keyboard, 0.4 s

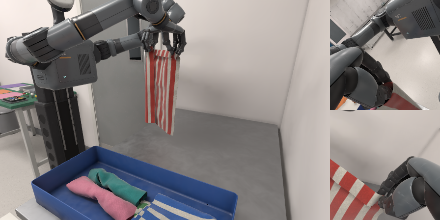R 34 14 793, 11 94 33, 75 -29 59, 0, tips 17 44 121, 24 56 124, 6 56 123, -13 52 121. L -82 7 947, -21 97 -10, 87 23 43, 0, tips 16 -42 122, 24 -56 124, 6 -58 124, -13 -52 121. Base. Camera 1260, 0 32 95, 100 0 0

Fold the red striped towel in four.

R> a2 r32 s2 k6 q2 l7 index 0 -1 -1 middle 0 -1 -1 ring 0 -1 0 L> a3 f2 w4 l1
